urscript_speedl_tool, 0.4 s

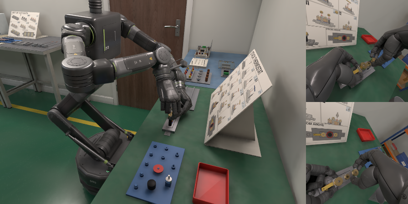R 77 423 644, 0 100 0, 35 0 -94, 23, tips 15 28 124, 23 66 125, 7 66 125, -10 40 66, -22 39 59. L 98 457 699, -55 47 -69, -78 0 62, 5, tips 15 -32 124, 16 -61 125, 7 -44 65, -10 -42 57, -21 -41 52. Base. Camera 491, 1 50 87, 100 -1 0

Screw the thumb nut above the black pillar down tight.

speedl(in_tool([-0.002, 0.001, -0.007, 0.00, 0.01, -1.86]), a=5) # right
rq_move(193) # right
set_thumb([0.000, 0.000, 0.000]) # right
set_index([0.000, 0.000, 0.000]) # right
set_middle([0.000, 0.000, 0.000]) # right
set_ring([0.000, 0.000, 0.000]) # right
set_little([0.000, 0.000, 0.000]) # right
speedl(in_tool([0.001, 0.001, 0.001, 0.00, 0.00, 0.00]), a=5) # left
rq_move(255) # left
set_thumb([0.000, 0.000, 0.000]) # left
set_index([-0.002, -0.003, 0.001]) # left
set_middle([0.000, 0.000, 0.000]) # left
set_ring([0.000, 0.000, 0.000]) # left
set_little([0.000, 0.000, 0.000]) # left
set_base([0.000, 0.000, 0.000])
